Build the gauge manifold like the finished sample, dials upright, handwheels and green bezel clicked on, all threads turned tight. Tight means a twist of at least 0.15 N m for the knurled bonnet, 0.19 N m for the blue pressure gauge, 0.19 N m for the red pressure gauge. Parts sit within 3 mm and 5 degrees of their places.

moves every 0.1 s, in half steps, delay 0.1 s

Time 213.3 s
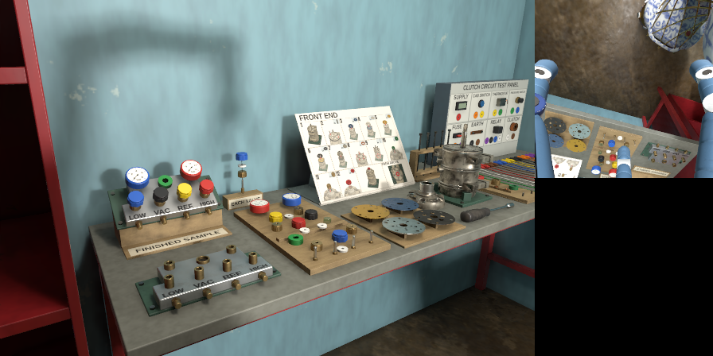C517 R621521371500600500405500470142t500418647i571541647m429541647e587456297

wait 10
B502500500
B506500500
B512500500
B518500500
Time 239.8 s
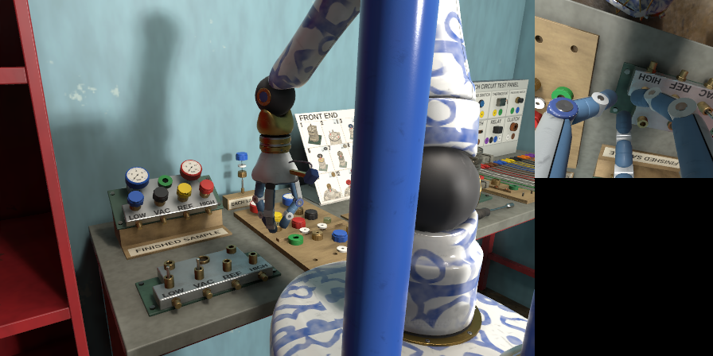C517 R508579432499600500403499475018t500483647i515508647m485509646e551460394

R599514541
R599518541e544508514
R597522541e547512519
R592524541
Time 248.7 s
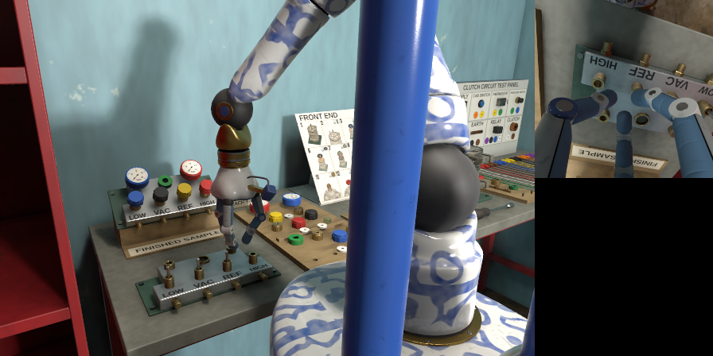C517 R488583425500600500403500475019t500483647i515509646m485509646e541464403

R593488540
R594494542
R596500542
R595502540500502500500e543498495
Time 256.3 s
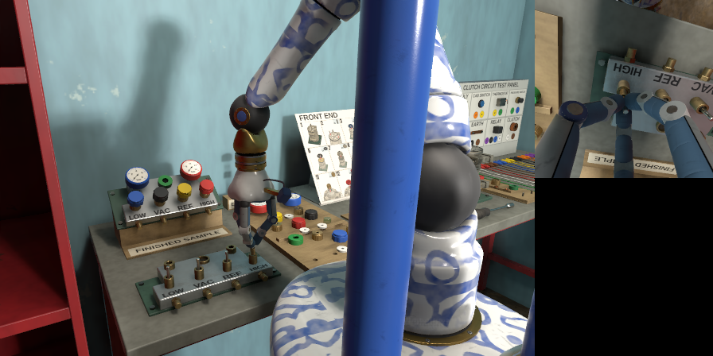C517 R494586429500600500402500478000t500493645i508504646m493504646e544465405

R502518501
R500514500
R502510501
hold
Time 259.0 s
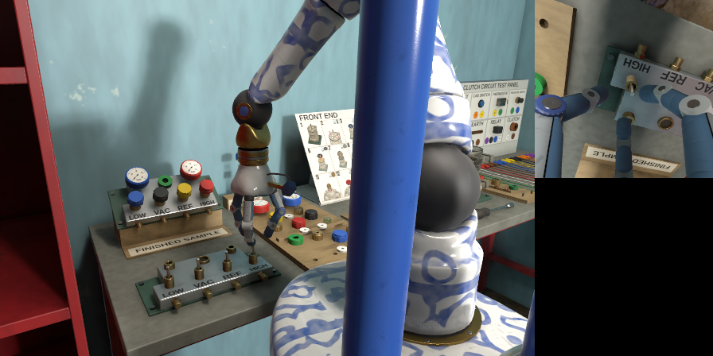C517 R495583433500600500406500467039t500473647i524513646m476514647e547465405

R526498594500444500500e541538557
R528510595500444500500e536544559
R527518590502444499500e532548558
R527522590502444499500e528552557
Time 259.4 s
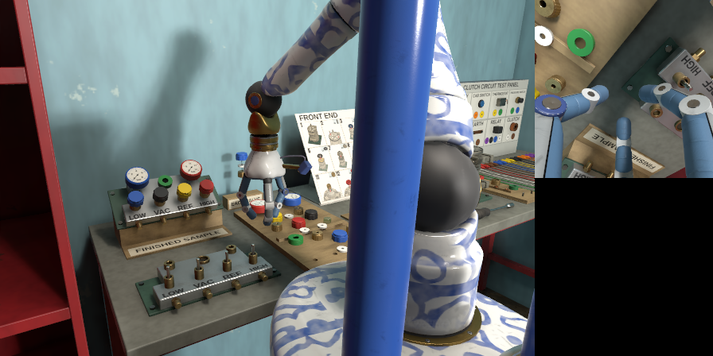C517 R501582452500600499426499432039t500473647i524513646m476514647e556472416

R527528586502442501500
R523530577502444501500
R518528563502452499500
R512524547502462499500
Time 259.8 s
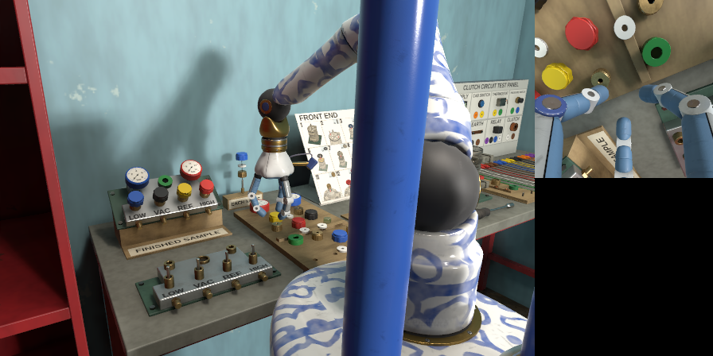C517 R506587470500600499461499408039t500473647i524513646m476514647e562484427

R506514522502478501500
R502504507
hold
R498500499
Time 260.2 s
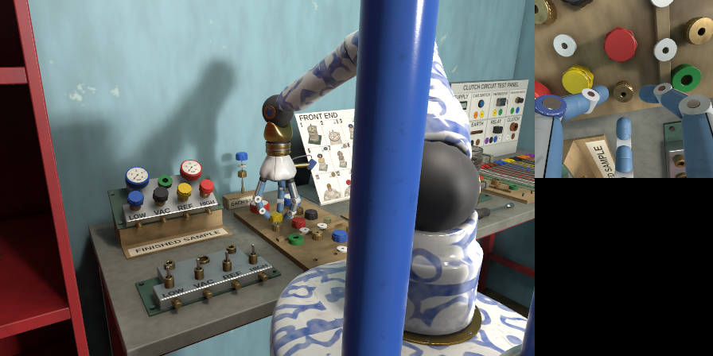C517 R508590477500600500478500402039t500473647i524513646m476514647e563489431

hold
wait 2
R498498499
hold
hold
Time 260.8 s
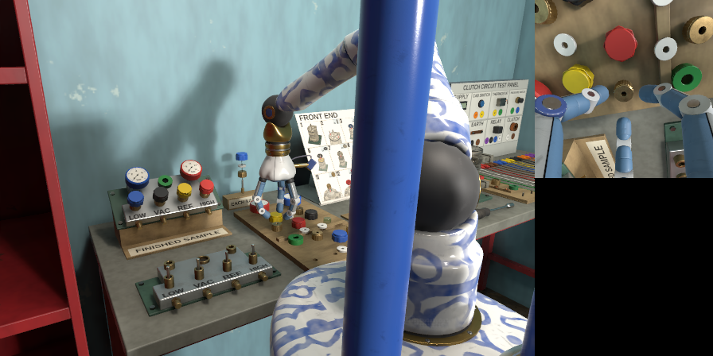C517 R508590477500600500478500403039t500473647i524513646m476514647e563489431

hold
R497524497
R495546497
R496544499
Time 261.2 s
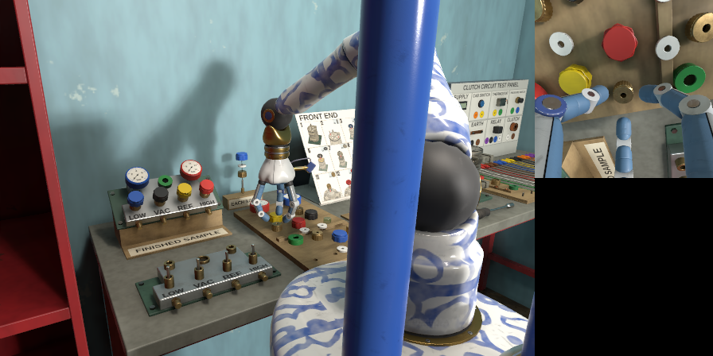C517 R507594476500600500478500403039t500473647i524513646m476514647e563490432

R498530499
R501514498
hold
hold
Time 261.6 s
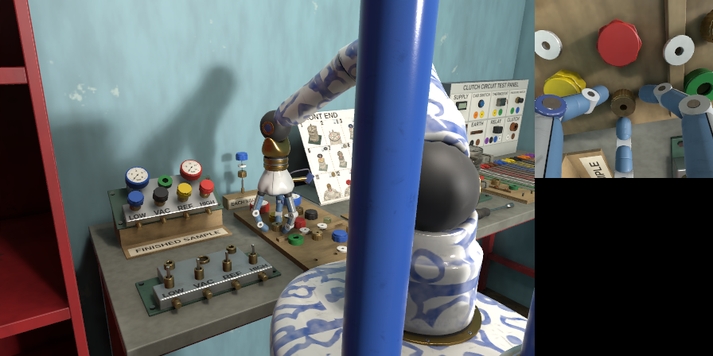C517 R507599476500600500478500403039t500473647i524513646m476514647e561493434

hold
Rt500503500i498499500m502499500
Rt500505500i496498500m504498500
Rt500505500m504498500
Rt500505500i496498500m504498500
R500502500t500505500i496498500m504498500
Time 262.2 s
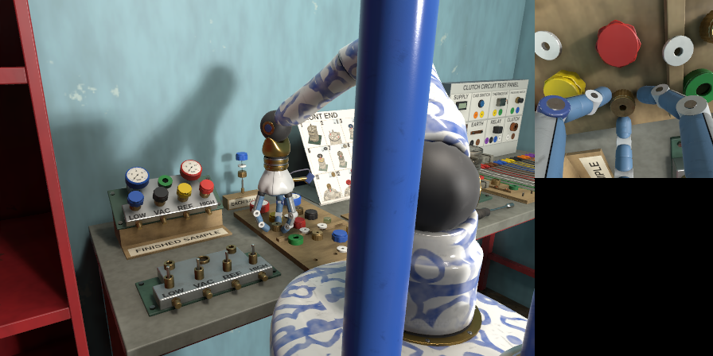C517 R507599476500600500478500403032t500477647i521512646m479512647e561493434

Rt500505500i496498500m504498500
Rt500506500i496498500m504498500
Rt500501500i501500500m504497500
Rt500504498i496497498m504498498
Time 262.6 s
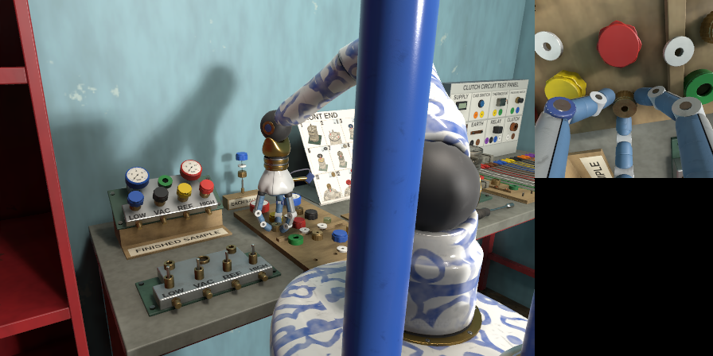C517 R507599476500600501478500403025t500481647i518511647m483510647e561493434

Rt500510495i488493494m510494494
Rt500515493i481489490m516491491
Rt500516492i480489489m517489490
R500500500
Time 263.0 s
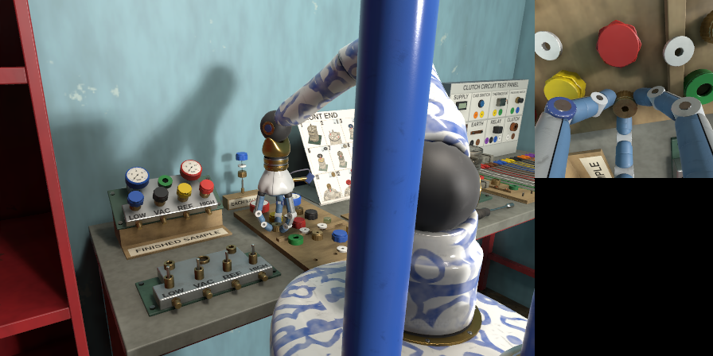C517 R507599476500600500478500403021t500482646i517510646m485509646e561493434

R500492500
R499484498
R489474487500490500500
R477470471500480500500
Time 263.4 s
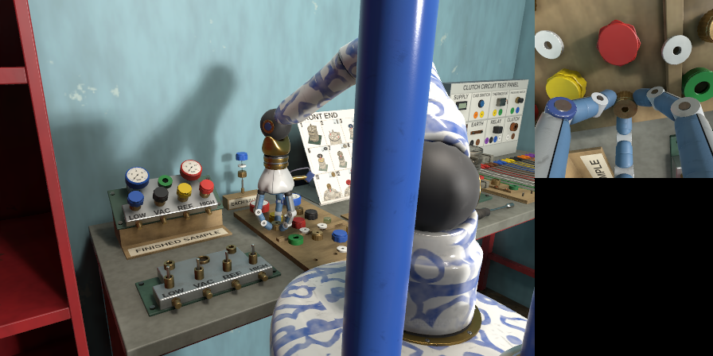C517 R507598476500600500478500403021t500482646i517510646m485509646e561492434

R462468450500470500500
R448472432500464500500
R442474424500462500500e481480487
R439474419498460499500
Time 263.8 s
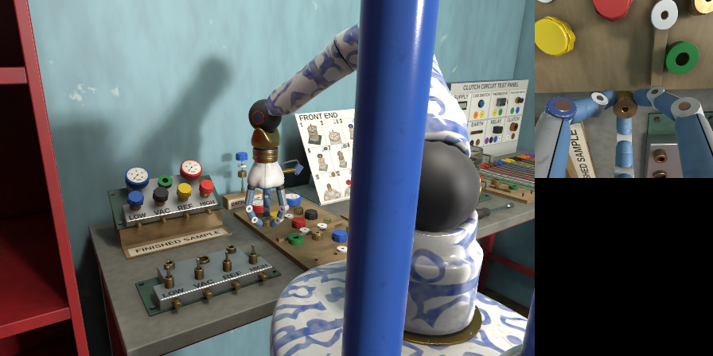C517 R499591466500600501498501400021t500482646i517510646m485509646e559487430

R439476419498460499500
R439478419498460499500
R437480417498460501500
R439482419499460502500
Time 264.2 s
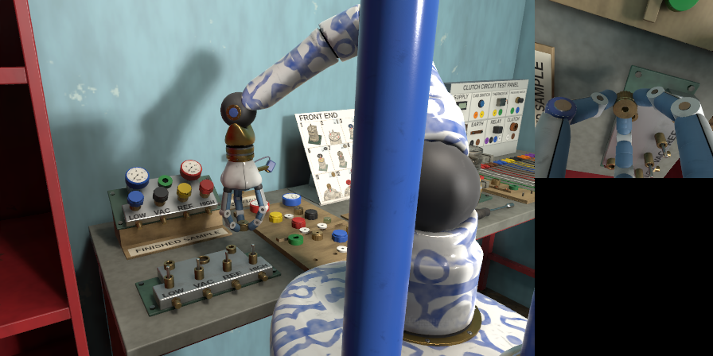C517 R486586448501600501528500404021t500483646i517510646m485509646e553483427

R439482419500462500500
R439486419498462499500
R437488419498460501500
R439490419498460501500e452512502
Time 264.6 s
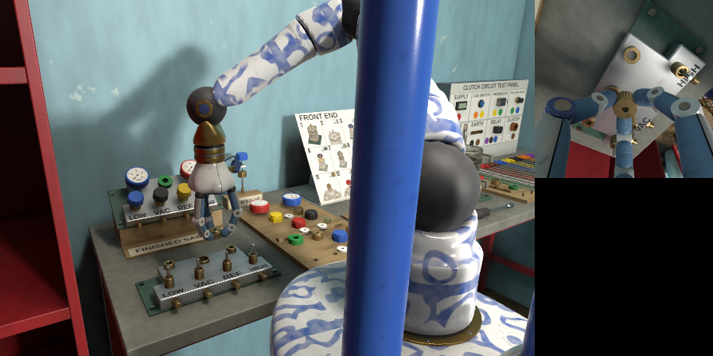C517 R473583430501600501555500417021t500483646i517510646m485509646e544481426

R442494422500462500500e449514503
R445498427500462500500
R456502441499468502500
R468502456499474502500
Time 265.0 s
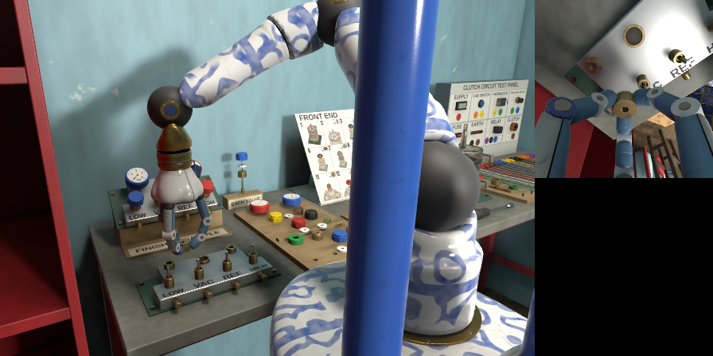C517 R460582414501600500577500436021t500483646i517510646m485509646e532484426

R483502477
R494500492498496499500
hold
hold
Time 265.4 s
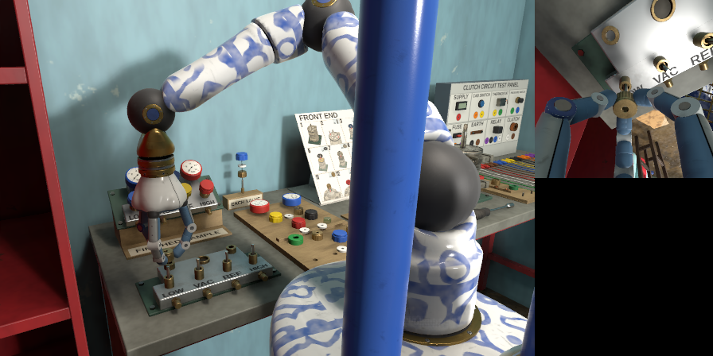C517 R456582408500600500584500446021t500483646i517510646m485509646e527486425

R502516501499484502500
R502532501499470502500
R500536500500464500500
R500532500502466501500
